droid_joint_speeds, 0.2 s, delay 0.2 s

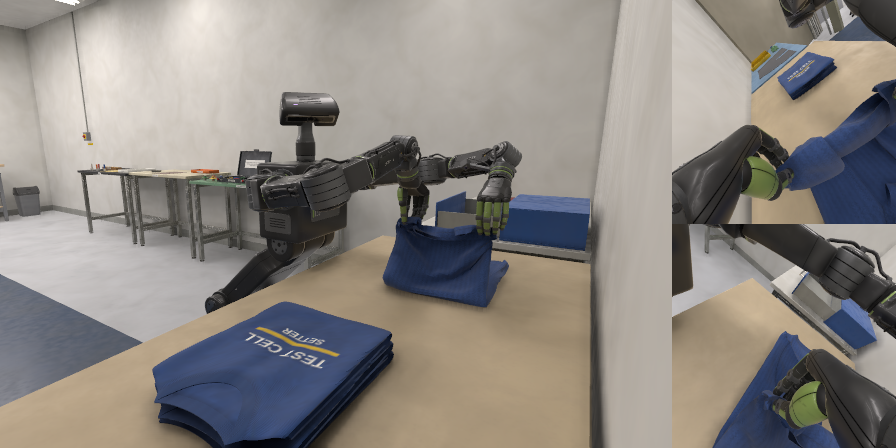R joints 98 25 -76 106 106 -74 -7, 370 24 984, -1 -11 -99, -1 99 -11, 1, tips 14 33 125, 21 49 125, 2 49 125, -13 48 122, -27 49 110. L joints 97 14 -82 46 -56 79 123, 589 20 981, -1 -10 -100, 0 100 -10, 2, tips 17 -43 122, 21 -61 126, 4 -59 126, -13 -52 122, -28 -53 109. Torso joints 309. Base. Camera 797 -1013 1202, -53 82 -21, 84 54 0

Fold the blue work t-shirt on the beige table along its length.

[0.00, 0.02, 0.00, 0.01, 0.00, 0.00, 0.00, 1.00, 0.000, 0.000, 0.000, 0.000, 0.000, 0.000, 0.000, 0.000, 0.000, 0.000, 0.000, 0.000, 0.000, 0.000, 0.000, 0.00, -0.01, 0.00, 0.00, 0.00, 0.00, 0.01, 1.00, 0.000, 0.000, 0.000, 0.000, 0.000, 0.000, 0.000, 0.000, 0.000, 0.000, 0.000, 0.000, 0.000, 0.000, 0.000, 0.000, 0.000, 0.183, 0.00]
